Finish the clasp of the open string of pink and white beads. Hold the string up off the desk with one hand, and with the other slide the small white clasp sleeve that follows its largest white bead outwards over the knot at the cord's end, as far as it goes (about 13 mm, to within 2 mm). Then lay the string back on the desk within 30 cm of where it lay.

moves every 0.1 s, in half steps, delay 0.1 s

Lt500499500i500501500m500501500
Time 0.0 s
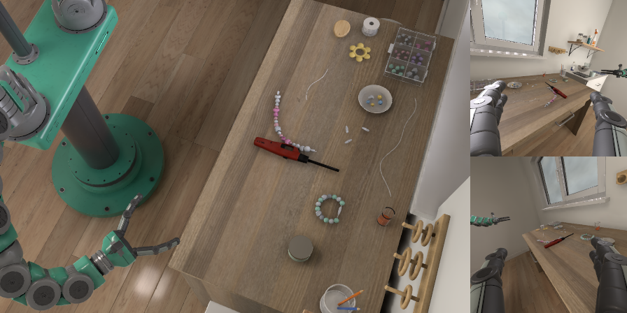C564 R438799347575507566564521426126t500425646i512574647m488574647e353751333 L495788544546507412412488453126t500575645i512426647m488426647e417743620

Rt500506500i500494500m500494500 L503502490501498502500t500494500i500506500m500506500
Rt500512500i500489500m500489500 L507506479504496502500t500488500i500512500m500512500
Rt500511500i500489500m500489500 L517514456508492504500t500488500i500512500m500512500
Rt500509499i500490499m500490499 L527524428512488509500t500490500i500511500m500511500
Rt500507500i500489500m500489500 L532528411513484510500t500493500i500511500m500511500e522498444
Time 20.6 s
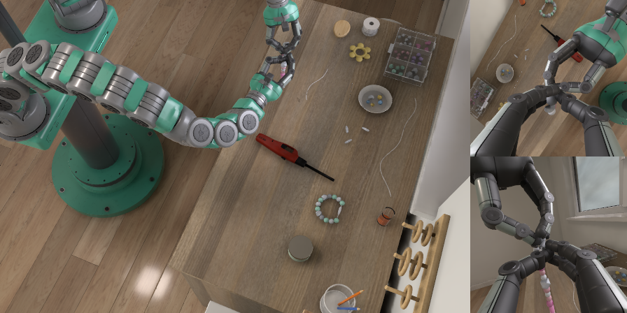C564 R527793465557493582582516445000t500500640i512502644m488502644e438758408 L527784468521594472402518487001t500517646i512508641m488491647e452718506

Rt500511494i500489495m500489495
Rt500508496i500492496m500492497
R498504501t500503498i500496498m500496498
R499508498t500493502i500505501m500505501
R496506495t500486504i500511502m500510502
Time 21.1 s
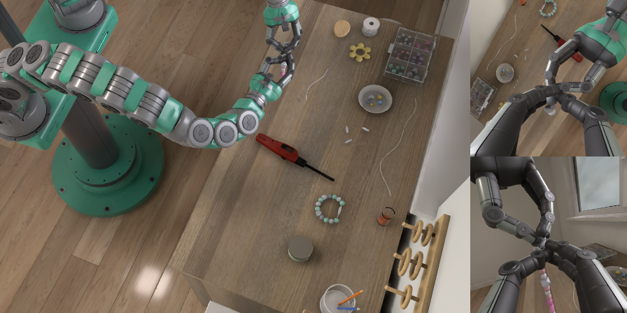C564 R526793465557493582582515445000t500499641i512503645m488503644e438758408 L527784468521594472402518488001t500517646i512508641m488491648e452718506

R495504494t500487504m500510502
R494502492
R494502492
R496500495
Ri500501500
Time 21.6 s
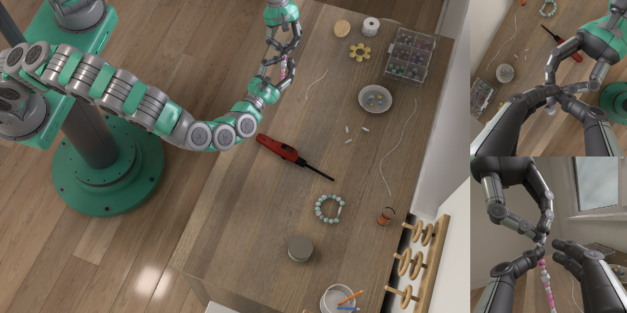C564 R525794463557493582582515445011t500485645i512513646m488513646e437759406 L528784468521594472402518487001t500517646i512508641m488491648e452718506

hold
hold
R498500497
R493502495
R494500492
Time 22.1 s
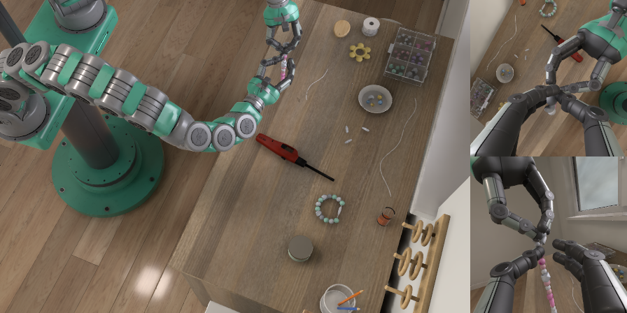C564 R525794463557493582582515445011t500485646i512514646m488514646e437758406 L528784468521594472403518487001t500517646i512508641m488491648e452718506

R495498491
hold
hold
hold
R503496500
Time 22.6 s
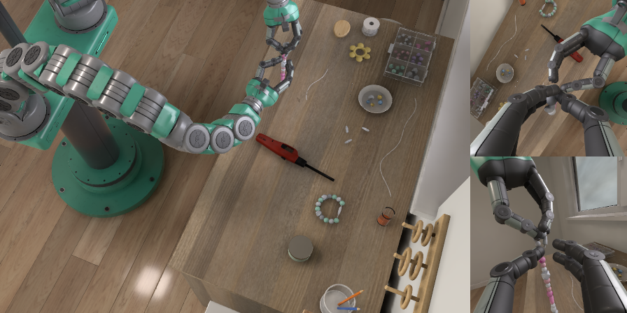C564 R524794461557493582582515445011t500485646i512514646m488514646e436758404 L528784468521594472403518487001t500517646i512508641m488491648e452718506

R504494502
R508496504501500502500
R511498507502500503500
R511500507504500505500
R511500507
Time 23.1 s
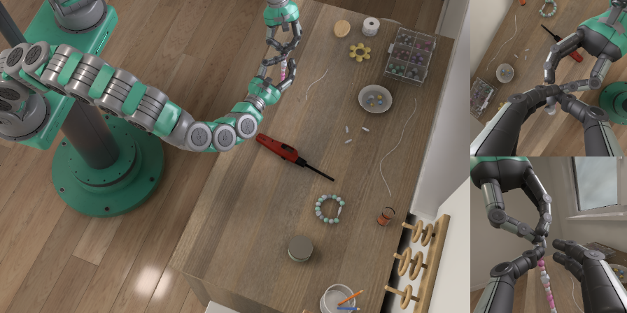C564 R526793462557493582582518445011t500485646i512514646m488514646e437758405 L528784468521594472403518487001t500517646i512508641m488491648e452718506

R509500505502500503500
R508502504504500505500
R504502505
R497500510501500504500
R495500514501500504500
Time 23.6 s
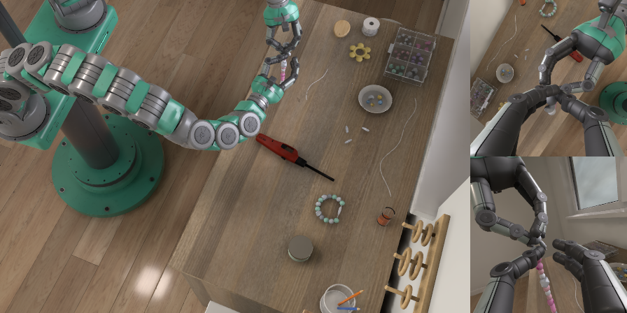C564 R528793464557493582581522446011t500485646i512514646m488514646e438759407 L528784468521594472403518487001t500517646i512508641m488491648e452718506

R497500512502500503500
R500502510
hold
R501500502
hold
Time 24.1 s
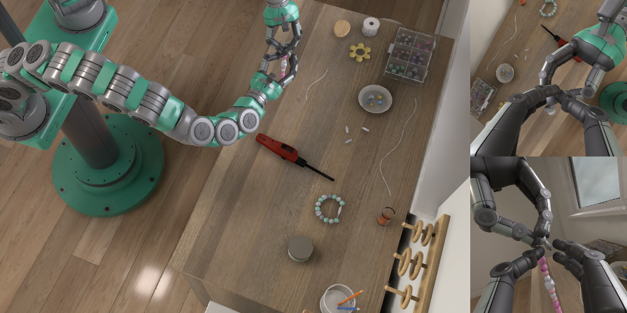C564 R527793466557493582581524446011t500485646i512514646m488514646e438759409 L528784468521594472403518487001t500517646i512508641m488491648e452718506

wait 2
R502498499t500505500i500495500m500495500 Lt500484494m500528483
R503496500
Rt500505500i500495500m500495500
R500498500t500505500i500495500m500495500
Rt500505500i500495500m500495500
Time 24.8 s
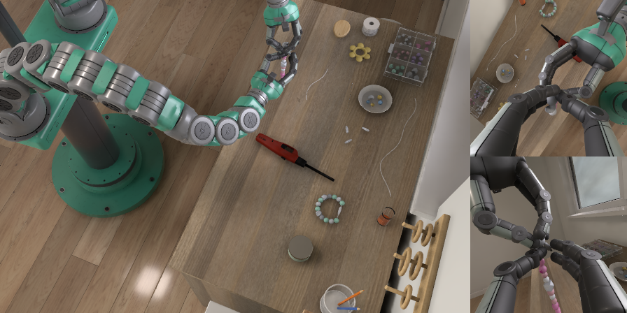C564 R527793467557493582581524446003t500489646i512510647m488509647e438758409 L528784468521594472403518487001t500518646i512509640m488492647e452718506

Rt500502499i500498499m500499499
R500500500t500505497i500495497m500498498
Rt500506496i500494497m500498498
Rt500504498i500497498m500500499
Ri500495498m500499500
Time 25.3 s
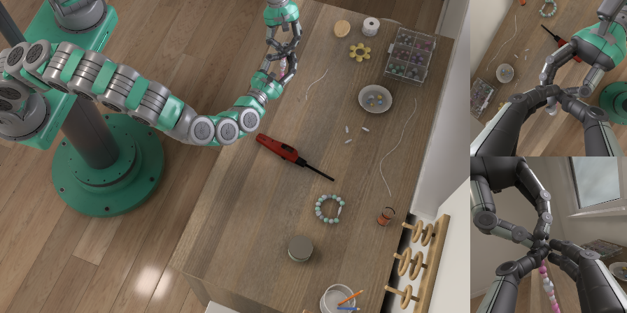C564 R527793467557493582581524446000t500492645i512509647m488505645e438758409 L528784468521594472403518487001t500518646i512509640m488492647e452718506

hold
Rt500504498i500494498
Rt500507497i500492497m500497499
R502502499
R502506499t500507497i500492497m500497499
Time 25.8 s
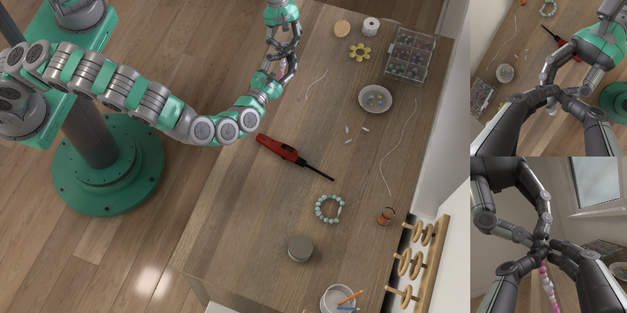C564 R527793467557493582581524446000t500492645i512509647m488504645e438758409 L528784468521594472403518487001t500518646i512509640m488492647e452718506

R504510499
R504512499
R503510498
R502508499
R503506500 Lt500482493m500526485
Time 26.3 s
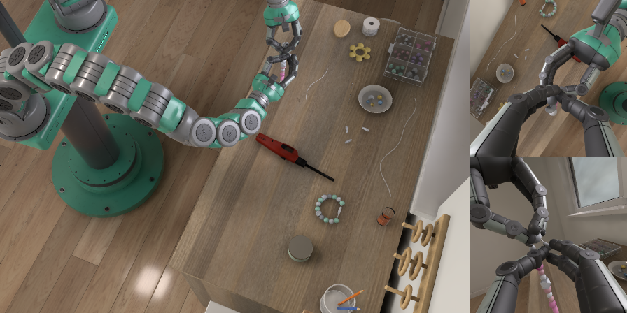C564 R528795466557493582581524446000t500492645i512509646m488503645e439760409 L528784468521594472403518487001t500518646i512509640m488492647e452718506

R503506500
hold
Rt500509496i500491496m500497499
Rt500511495i500489495m500496498
Rt500513494i500488494m500495497
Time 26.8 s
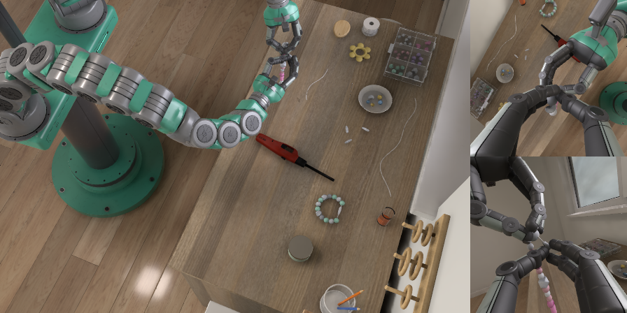C564 R529796466557493582581524446000t500492645i512508646m488502644e440761409 L528784468521594472403518487001t500518646i512509640m488492647e452718506

Rt500514493i500486494m500494497
Rt500511495i500489496m500495498
R500500500t500504499i500496499m500499500
Rt500499500i500501500m500501500
Rt500498500m500502500
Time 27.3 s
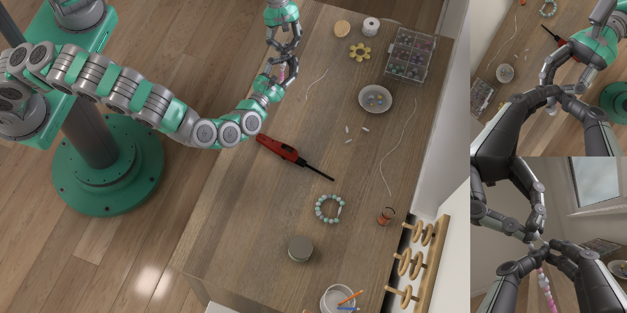C564 R529796466557493582581524446000t500493645i512509647m488501644e440761409 L528784468521594472403518487001t500518646i512509640m488492647e452718506

R499500498t500498499i500502499m500503500
R495500494t500498499i500502499m500503500
R489500486t500495500i500506500m500508501
R479502470t500492500i500508500m500511501
R470502455t500494501i500505501m500510502
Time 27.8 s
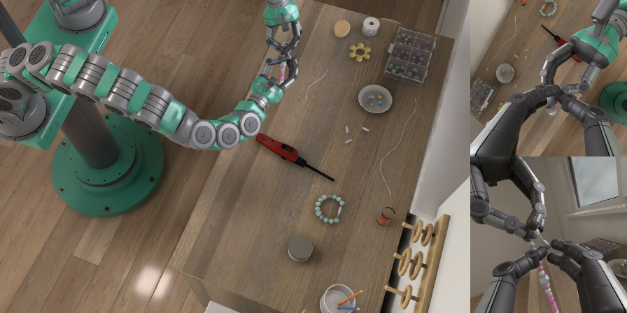C564 R527796465557493582581524446003t500488645i512512646m488506644e439761408 L528784468521594472403518487001t500518646i512509640m488492647e452718506

R456502438i500502500m500507501e472484445 L499500506499496498500
R446502425498500501500m500504501 L500502513498492497500
R442504419498502501500t500499500 L500502523493486495500
R443502418498502501500 L497502532489480493500
R443500418498502501500 L496502541487474490500
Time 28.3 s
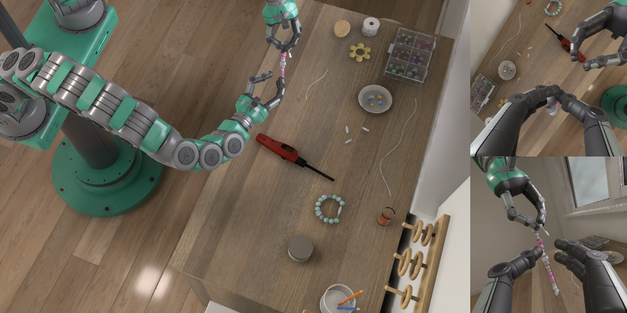C564 R515797447558494581580524445017t500482646i512517646m488516646e429757393 L528785471525593471404520481001t500518646i512509640m488492647e450716511

R442502419498502501500 L496506544486470488500
R441502422497502502500 L496510534486472488500e476502583
R443500420497502502500 L497518522484472490500e481512566
R443500420498502501500 L497528500486474488500
R444502422498502501500 L496542482487476490500
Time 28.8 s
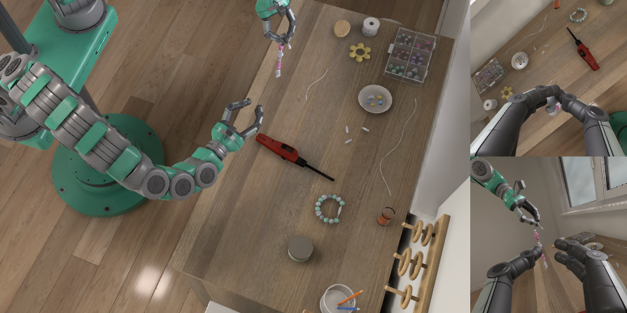C564 R499797425561496579578524442017t500482645i512517646m488516646e414753375 L527787480542585468415525454001t500518646i512509640m488492647e444714532

R453500433 L495556461488478491500
R462500448498502501500 L495564445488478491500
R476500466 L496570440489480493500
R487500480 L496568442489482493500e508518423
R493500491 L498558448489484493500e505522425
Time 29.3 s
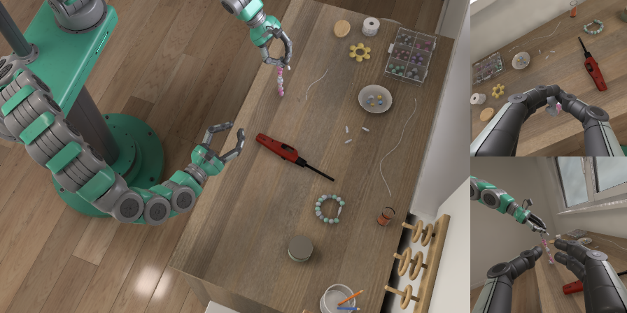C564 R488797409563497578576524439017t500482645i512517646m488516646e402752363 L526802469556578470429526435001t500518646i512509640m488492647e444717524

L498552456491486495500e502520428
L502542460493486495500e496518424
L505540461493488495500e495522422
L509546463492486496500e500534429
L513546462492486496500e511544449
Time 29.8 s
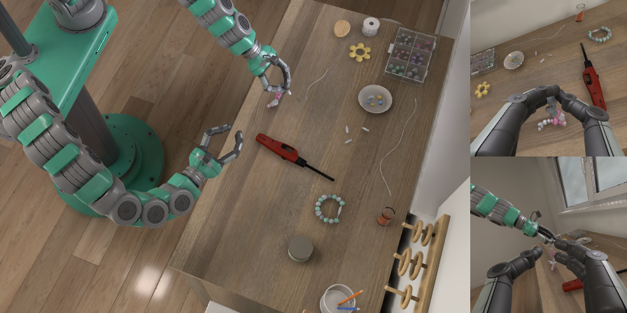C564 R487797408563497578576524440017t500482645i512517646m488516646e402752362 L527815456564572473440525424001t500518646i512509640m488492647e445722503

L521544458491486495500t500482492m500525486e518552461
L537550456489482493500
L551556452490478490500
R500500500 L560558450489476489500
L564560452489476489500
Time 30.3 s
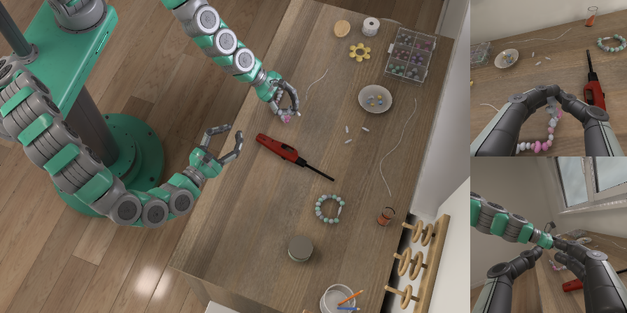C564 R487797408563497578576524440017t500482645i512517646m488516646e402752362 L535829445571567478454521414001t500518646i512509640m488491647e450738488

L565556457489476489500
L558548460490478490500
L541536471492484493500
L524524482495492494500
L508516491496496495500
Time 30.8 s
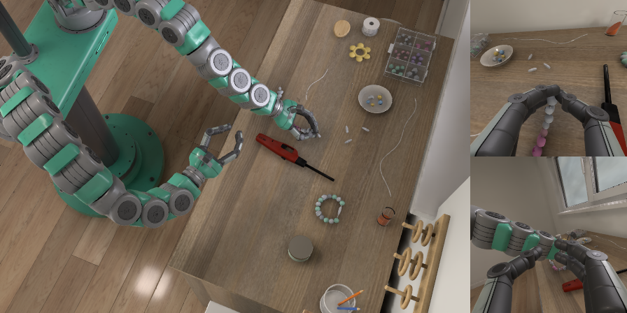C564 R487797408563497578576524440017t500482645i512517646m488516646e402752362 L549844434579560486472515405001t500518646i512509640m488492647e454761470

L493524501
L487524505
L485520504
L487514503
L487516503t500478489m500520491
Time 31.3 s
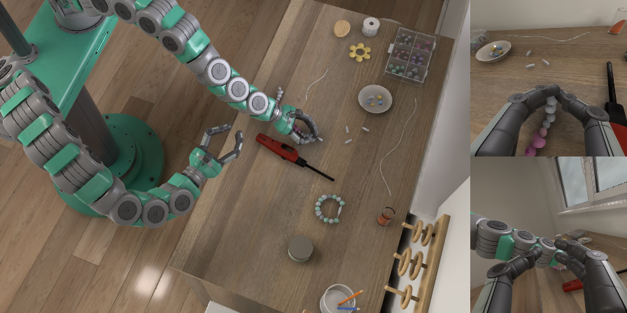C564 R487797408563497578576524440017t500482645i512517646m488516646e402752362 L549848433580558487474514404001t500518646i512509640m488491647e453766469

hold
hold
Lt500482492m500523489
hold
Lm500525488
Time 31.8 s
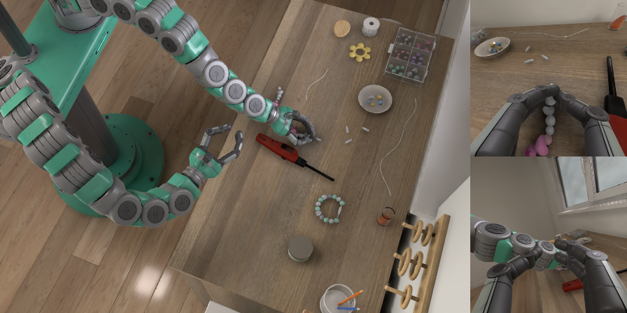C564 R487797408563497578576524440017t500482645i512517646m488516646e402752362 L547850434580558487474514404000t500515644i512508640m488489648e452767469

Lt500489495i500501499m500517493
Lt500497499i500501500m500504499
Lt500501500i500499500m500499500
Lt500501500i500498501m500499500
Lt500502499i500497500m500499499
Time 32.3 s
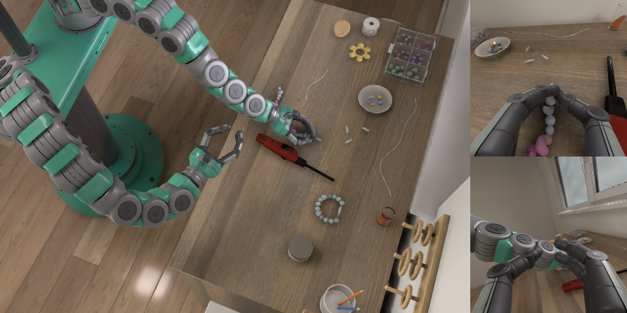C564 R487797408563497578576524440017t500482645i512517646m488516646e402752362 L547850434580558487474514404002t500517645i512508640m488487649e452767469

Li500496500m500498499
Lt500507500i500487502m500492498
Lt500513501i500476505m500487498
Lt500517501i500471505m500484499
Lt500512501i500475504
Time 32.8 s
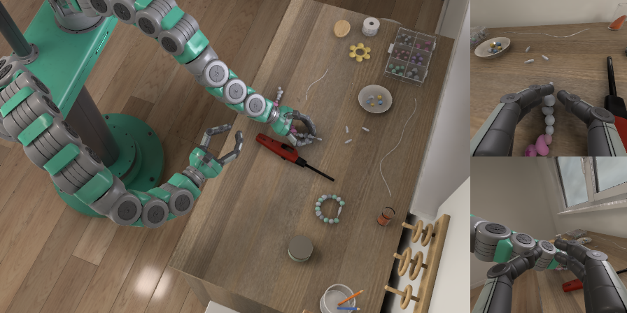C564 R487797408563497578576524440017t500482645i512517646m488516646e402752362 L547850434580558487474514404019t500524645i512496642m488480647e452767469

Lt500505500i500484502m500494500
Lt500499500
Lt500497500i500496500
Lt500497500i500498500
L500498500
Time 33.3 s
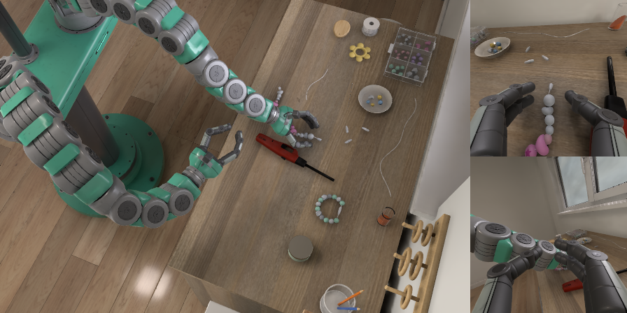C564 R487797408563497578576524440017t500482645i512517646m488516646e402752362 L547850434580558487474514404046t500533645i512471646m488470647e452767469

L500492500
L498480501
L496464501
L493448501
L487432500
